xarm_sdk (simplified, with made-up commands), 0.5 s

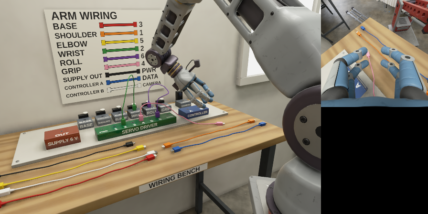R 512 -461 118, -73 0 -68, 6 100 -7, 30, tips 18 -23 146, 18 23 147, -18 23 147, -18 -23 147. Camera 481 345 376, 24 -91 -34, -97 -24 -4
arm.set_servo_cartesian([511.6, -461.4, 118.3, -174.2, -47.0, 172.0])
arm.set_gripper_position(205)
arm.move_thumb(18.4, -23.3, 146.4)
arm.move_index(18.4, 23.2, 146.6)
arm.move_middle(-18.4, 23.1, 146.8)
arm.move_ring(-18.4, -23.1, 146.8)

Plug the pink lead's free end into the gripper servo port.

arm.set_servo_cartesian([473.3, -484.2, 83.0, -180.7, -58.6, 186.0])
arm.move_index(18.4, 22.8, 146.5)
arm.move_middle(-18.4, 22.4, 146.7)
arm.move_ring(-18.4, -22.4, 146.7)
